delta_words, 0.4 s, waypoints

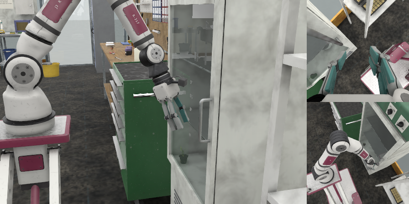R 91 377 1014, 40 91 -14, -52 10 -85, 57. Camera 814, 0 29 96, 100 1 0

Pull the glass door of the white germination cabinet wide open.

R right 12 up 1 away 2 tipnear 6 ccw 8 tipright 14 close 20
